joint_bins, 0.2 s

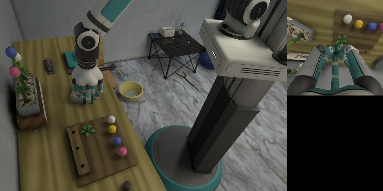R joints -21 50 89 1 37 -48, 625 215 167, 5 3 -100, 39 92 4, 10, tips 0 -14 146, 13 -4 146, 8 11 146, -7 10 146, -11 -4 147. Torso joints 860. Camera 480 760 718, -9 -72 -69, -99 1 12

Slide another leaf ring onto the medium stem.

143 125 123 128 138 110 0 128 128 128 128 128 128 128 128 128 128 128 128 128 128 128 128
